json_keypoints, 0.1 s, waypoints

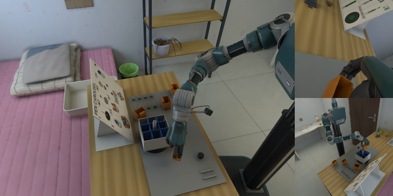R 485 156 122, 1 1 -100, 26 97 1, 51, tips 15 13 124, 24 79 125, 7 79 125, -10 41 57, -21 40 52. Base. Camera 593 612 884, 3 -71 -71, -100 -2 -2
{"arm": {"points": [484.1, 154.1, 242.1, 476.1, 121.3, 121.7, 494.2, 189.9, 122.7], "thumb": [15.2, 13.1, 124.3], "index": [24.2, 79.0, 125.4], "middle": [6.7, 79.0, 125.0], "ring": [-9.7, 41.3, 56.8], "little": [-21.5, 40.4, 51.9]}, "base": [0.0, 0.0, 0.000]}

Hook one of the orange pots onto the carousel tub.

{"arm": {"points": [522.3, 145.0, 255.7, 504.6, 125.5, 135.3, 542.6, 167.1, 136.2], "thumb": [16.3, 31.3, 122.4], "index": [23.4, 69.8, 124.3], "middle": [6.3, 69.7, 123.0], "ring": [-10.2, 43.7, 55.5], "little": [-21.7, 41.9, 50.5]}, "base": [-0.1, 0.8, 0.000]}
